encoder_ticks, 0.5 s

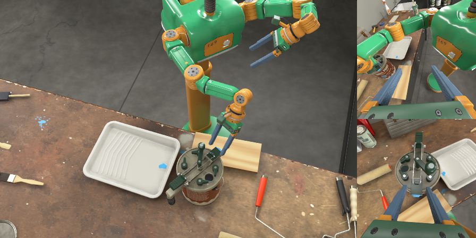R joints 94 7 -82 42 -129 106 105, 515 -209 252, 20 -53 -82, -97 -24 -8, 51. L joints 118 39 -85 75 -28 96 -66, 316 47 421, -31 -68 -67, -87 48 -9, 80. Torso joints 935. Camera 1051 -520 1492, -49 16 -85, 42 90 -7
3118,2127,1119,2531,584,3249,3246,51,3386,2490,1076,2901,1732,3139,1291,80,935

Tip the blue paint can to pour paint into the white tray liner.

3106,2230,1138,2730,603,3280,3280,51,3387,2490,1076,2902,1732,3139,1292,80,935
